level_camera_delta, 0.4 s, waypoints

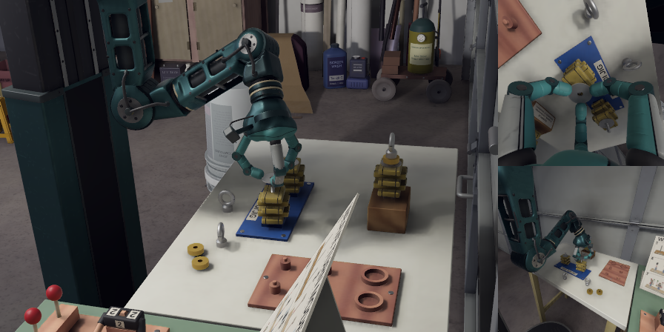R 13 551 1138, 0 100 0, -22 0 98, 30, tips 0 -24 136, 20 12 136, -19 11 136. Base. Camera 647, -2 42 91, 100 5 0

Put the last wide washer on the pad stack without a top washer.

R502500499499500500498t500501500i500498499m500498499 B500500500
